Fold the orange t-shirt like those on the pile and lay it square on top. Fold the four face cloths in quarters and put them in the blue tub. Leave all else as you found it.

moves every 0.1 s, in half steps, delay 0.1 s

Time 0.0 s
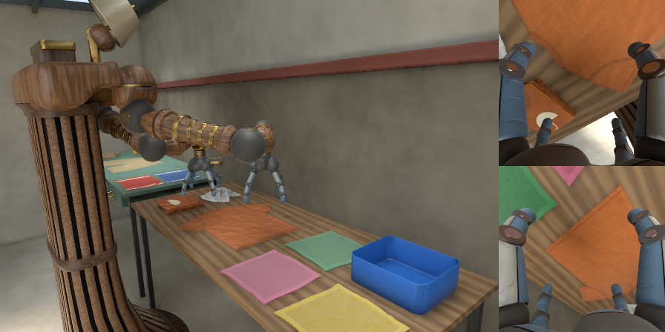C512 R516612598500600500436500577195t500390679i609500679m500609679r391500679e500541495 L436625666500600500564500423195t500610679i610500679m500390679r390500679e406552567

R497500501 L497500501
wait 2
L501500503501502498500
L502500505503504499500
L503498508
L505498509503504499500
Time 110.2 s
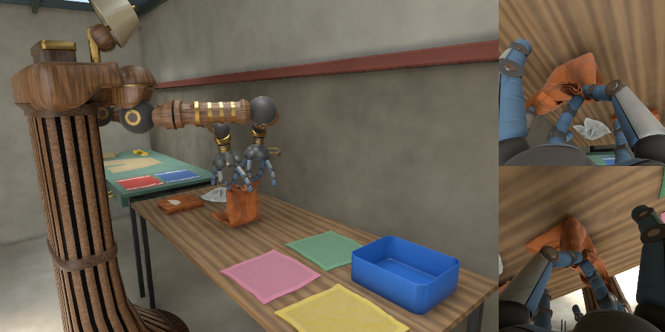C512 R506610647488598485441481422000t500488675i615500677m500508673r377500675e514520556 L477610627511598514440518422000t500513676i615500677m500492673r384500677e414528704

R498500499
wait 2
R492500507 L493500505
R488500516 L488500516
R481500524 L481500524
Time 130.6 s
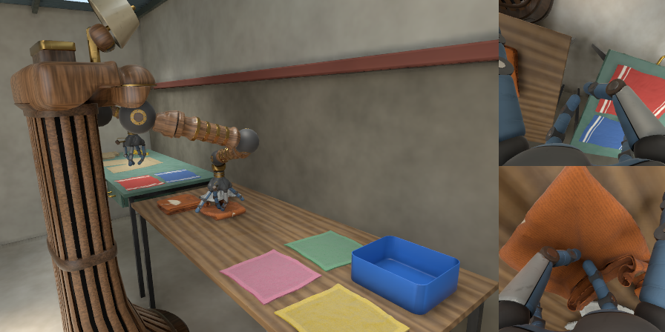C512 R458657682500600500440500580011t500485679i646500657m500516679r354500657e498553592 L318605762500600500401500489016t500518679i646500657m500482679r354500658e243488707

R513500478
R516500477t500499500e511492483
R517502475
R518502473m499500500
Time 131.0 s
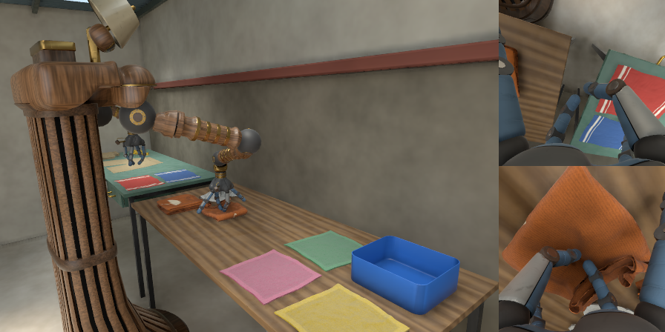C512 R461657678500600500440500580011t500485679i646500657m500516679r354500657e500553588 L318605762500600500401500489016t500518679i646500657m500482679r354500658e243488707

R518502471
R521502470t500499501
R519502469
R522500468
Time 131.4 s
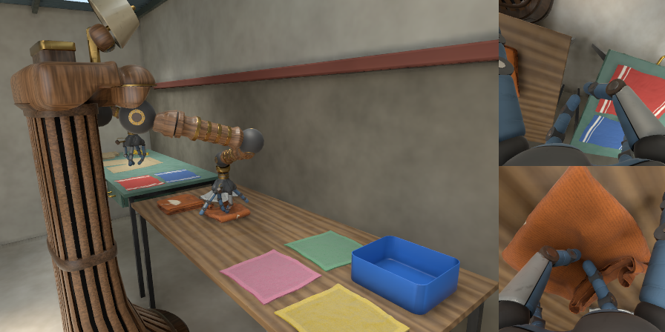C512 R465657672500600500440500580012t500484678i646500657m500516679r354500657e503552582 L318605762500600500401500489016t500518679i646500657m500482679r354500658e243488707

R522500468e510490474
R521502470
R518502471m501500500
R518502471
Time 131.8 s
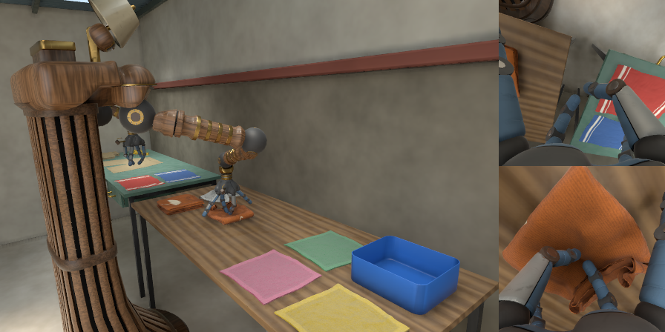C512 R470657666500600500440500580012t500484679i646500657m499516679r354500657e506551575 L318605762500600500401500489016t500518679i646500657m500482679r354500658e243488707

R518502473
R516502477
R513500478
R511500481
